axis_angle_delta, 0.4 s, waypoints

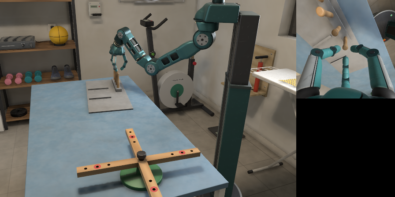R 601 -145 161, 0 0 -100, -80 61 0, 32, tips 0 -24 152, 21 12 152, -21 12 152. Base. Camera 133 1463 673, 15 -91 -40, -99 -17 2

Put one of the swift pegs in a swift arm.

position: 0.2 -0.1 -4.4; rotation: -0.10 -0.18 -0.98 0.5; gripper: 3.2; thumb: 0.0 0.1 0.0; index: -0.1 -0.1 0.0; middle: 0.1 0.0 0.0
base: 0.0 0.0 0.0
